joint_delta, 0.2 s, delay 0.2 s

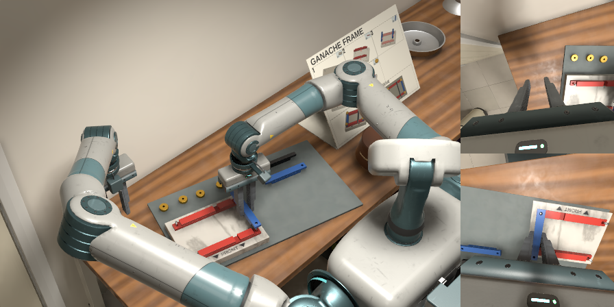R joints 88 23 -93 108 -93 87 99, 543 -46 74, 0 0 -100, 25 97 0, 19. L joints 110 29 -123 77 -67 72 34, 717 240 136, 0 0 -100, -10 -100 0, 38. Torso joints 659. Base. Camera -298 698 1413, 54 -45 -71, -67 -75 -3

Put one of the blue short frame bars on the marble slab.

R492500495497491495503481 B500500500
